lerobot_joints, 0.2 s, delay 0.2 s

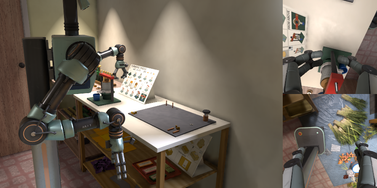R joints -45 6 140 1 -96 94, 185 -261 825, 0 -6 -100, 1 -100 6, 126, tips 0 -75 146, 12 74 147, -12 74 147. L joints 23 64 75 60 -106 12, 445 626 1030, 0 0 -100, -90 -43 0, 33, tips 0 27 130, 12 -23 130, -12 -23 130. Torso joints 757. Base. Camera -42 -1180 1426, 33 90 -27, 94 -34 1
{"right_j1.pos": -44.6, "right_j2.pos": 5.8, "right_j3.pos": 140.3, "right_j4.pos": 0.6, "right_j5.pos": -95.6, "right_j6.pos": 93.6, "right_grip.pos": 100, "right_thumb_x.pos": 0.0, "right_thumb_y.pos": -74.9, "right_thumb_z.pos": 145.6, "right_index_x.pos": 11.5, "right_index_y.pos": 73.7, "right_index_z.pos": 146.7, "right_middle_x.pos": -11.5, "right_middle_y.pos": 73.7, "right_middle_z.pos": 146.7, "left_j1.pos": 23.2, "left_j2.pos": 64.5, "left_j3.pos": 75.4, "left_j4.pos": 59.9, "left_j5.pos": -106.4, "left_j6.pos": 11.7, "left_grip.pos": 26, "left_thumb_x.pos": 0.0, "left_thumb_y.pos": 26.9, "left_thumb_z.pos": 130.0, "left_index_x.pos": 11.5, "left_index_y.pos": -23.4, "left_index_z.pos": 130.0, "left_middle_x.pos": -11.5, "left_middle_y.pos": -23.2, "left_middle_z.pos": 130.0, "t1.pos": 756.7, "forward.pos": 0.0, "left.pos": 0.0, "turn_left.pos": 0.0}

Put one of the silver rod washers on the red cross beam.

{"right_j1.pos": -44.5, "right_j2.pos": 5.8, "right_j3.pos": 140.2, "right_j4.pos": 0.7, "right_j5.pos": -95.7, "right_j6.pos": 93.6, "right_grip.pos": 100, "right_thumb_x.pos": 0.0, "right_thumb_y.pos": -74.9, "right_thumb_z.pos": 145.6, "right_index_x.pos": 11.5, "right_index_y.pos": 73.6, "right_index_z.pos": 146.8, "right_middle_x.pos": -11.5, "right_middle_y.pos": 73.6, "right_middle_z.pos": 146.8, "left_j1.pos": 23.5, "left_j2.pos": 64.2, "left_j3.pos": 75.2, "left_j4.pos": 59.5, "left_j5.pos": -106.5, "left_j6.pos": 11.5, "left_grip.pos": 25, "left_thumb_x.pos": 0.0, "left_thumb_y.pos": 25.4, "left_thumb_z.pos": 129.3, "left_index_x.pos": 11.5, "left_index_y.pos": -23.0, "left_index_z.pos": 129.7, "left_middle_x.pos": -11.5, "left_middle_y.pos": -24.0, "left_middle_z.pos": 130.8, "t1.pos": 756.7, "forward.pos": 1.6, "left.pos": 0.5, "turn_left.pos": -1.0}
